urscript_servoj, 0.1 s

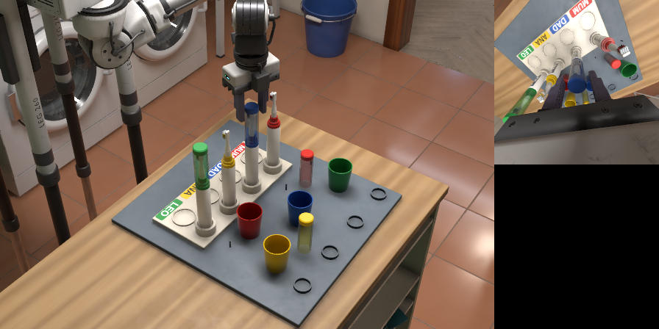R joints -65 106 71 116 67 99 -35, 642 20 247, 1 0 -100, 36 93 0, 44. Torso joints 667. Base. Camera 1347 -955 1151, -45 61 -66, 81 59 -1
servoj([-1.1293, 1.8550, 1.2370, 2.0271, 1.1688, 1.7259, -0.6147])
rq_move(152)
set_torso([0.667])
set_base([0.000, 0.000, 0.0000])

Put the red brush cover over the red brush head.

servoj([-1.1274, 1.8752, 1.2085, 2.0024, 1.1411, 1.7490, -0.6075])
set_base([0.000, 0.000, 0.0001])
